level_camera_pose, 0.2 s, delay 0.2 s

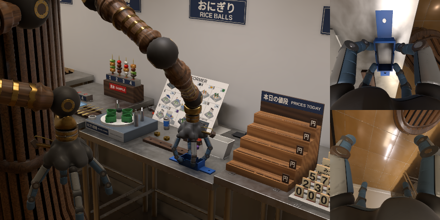R -262 643 1113, 0 100 0, 92 0 39, 195, tips 0 -110 179, 109 0 179, 0 109 179, -109 0 179. L 122 849 1806, 0 100 0, 6 0 -100, 78, tips 0 48 178, 50 -1 179, 1 -49 179, -49 1 179. Base. Camera 883, 0 33 95, 100 -1 0
R435661528500600500592500539195t500500500i500500500m500500500r500500500 L531712702500600500506500400078t500500500i500500500m500500500r500500500 B500500500

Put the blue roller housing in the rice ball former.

L530706703500600500506500400060t500490497i485502496m499513495r513499495
